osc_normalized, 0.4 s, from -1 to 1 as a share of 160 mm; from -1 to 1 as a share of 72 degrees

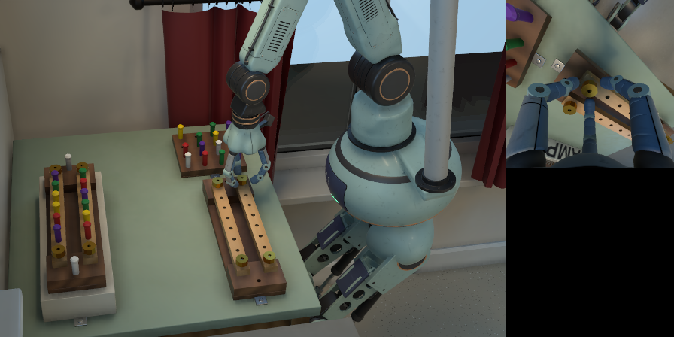R 300 64 71, 0 0 -100, -16 99 0, 37, tips 0 -27 147, 23 13 146, -23 13 146. Base. Camera 659 1476 1155, -21 -78 -59, -97 22 5

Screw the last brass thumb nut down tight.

[-0.001, -0.001, -0.007, -0.004, 0.001, 0.618, 0.58, 0.000, 0.036, 0.005, -0.031, -0.021, 0.002, 0.025, -0.011, 0.010, 0.000, 0.000, 0.000]
